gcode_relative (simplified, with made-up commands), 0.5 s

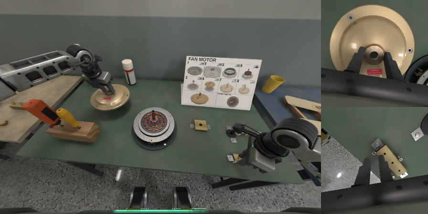R 238 -313 56, 0 0 -100, 84 -55 0, 19. L 562 277 127, 25 -5 -97, -25 -97 -1, 42. Base. Head 0 49. Camera 119 0 496, 66 0 -75, 0 -100 0

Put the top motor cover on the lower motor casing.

T2 G91 G1 X-57.4 Y-90.6 Z54.9 A-0.4 B0.1 C9.2 S32.1
